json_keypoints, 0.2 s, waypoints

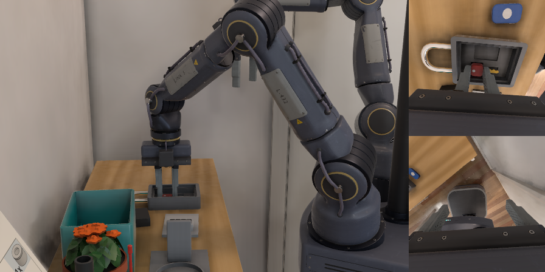R 420 -148 248, 0 0 -100, 0 -100 0, 110. L 459 217 33, 0 0 -100, -86 -51 0, 23. Base. Camera -126 1185 476, 43 -86 -26, -89 -45 0
{"right": {"points": [420.2, -148.4, 368.1, 419.9, -83.4, 248.1, 420.0, -213.4, 248.1]}, "left": {"points": [459.9, 217.4, 152.8, 441.0, 206.5, 32.9, 477.9, 228.2, 32.7]}, "base": [0.0, 0.0, 0.000]}

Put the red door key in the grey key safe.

{"right": {"points": [420.1, -148.4, 368.1, 420.0, -83.4, 248.1, 420.0, -213.4, 248.1]}, "left": {"points": [460.2, 218.4, 149.5, 451.3, 213.2, 29.5, 468.5, 223.3, 29.4]}, "base": [0.2, -0.1, 0.000]}
